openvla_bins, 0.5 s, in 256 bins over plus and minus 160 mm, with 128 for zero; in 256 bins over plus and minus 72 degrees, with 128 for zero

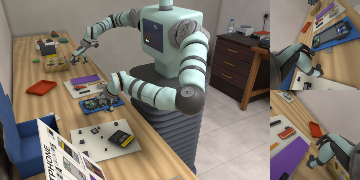R -330 -149 1272, 1 87 49, -89 23 -39, 25, tips 13 13 91, 14 64 92, 5 37 62. L -139 91 959, -1 87 50, 86 26 -43, 21, tips 14 -16 91, 13 -63 92, 6 -37 62. Base. Camera 585, -1 -87 -49

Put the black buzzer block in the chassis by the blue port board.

128 128 128 128 128 128 78 128 128 128 128 128 128 128 128 128 108 165 68 126 161 145 71 128 128 128 128 128 128 128 128 128 128 128 128
